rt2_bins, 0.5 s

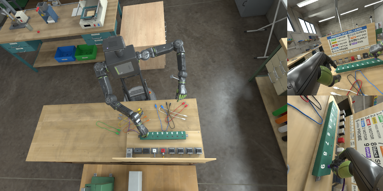R 686 2 76, 34 -37 -87, 69 72 -4, 0, tips 13 42 123, 24 47 124, 5 55 126, -10 43 56, -22 42 51. L 498 385 229, 43 -45 -78, -88 0 -48, 13, tips 15 -27 125, 16 -67 126, 7 -43 74, -10 -40 66, -22 -39 59. Base. Camera 1019 145 1492, -46 -3 -89, 23 96 -15

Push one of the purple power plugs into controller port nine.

0 131 131 141 128 128 128 255 128 128 128 128 128 128 128 128 128 128 128 128 128 128 128 129 128 127 128 128 128 221 128 128 128 128 128 128 128 128 128 128 128 128 128 128 128 128 128 128
